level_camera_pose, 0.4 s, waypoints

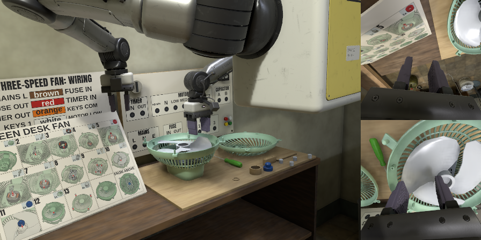R 53 257 1062, 0 100 -1, -76 0 -65, 51. L -197 139 935, 0 100 1, 100 0 8, 32. Base. Camera 431, -1 20 98, 100 6 0
R513564516500600499424500435051 L451535484500600501600500508032 B500500500

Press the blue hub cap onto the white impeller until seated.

R551568513500600500418500442040
